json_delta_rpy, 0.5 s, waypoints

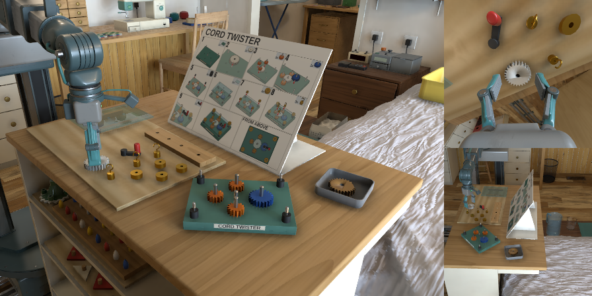R 625 -37 40, 0 0 -100, 86 -51 0, 66. Base. Camera 1342 -390 430, -61 66 -44, 73 69 2

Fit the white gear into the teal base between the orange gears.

{"arm": {"position": {"x": 0.2, "y": -0.1, "z": -16.2}, "rotation": {"roll": 0.1, "pitch": 0.1, "yaw": 0.0}}, "base": {"forward": 0.0, "left": -0.2, "turn_left": 0.0}}
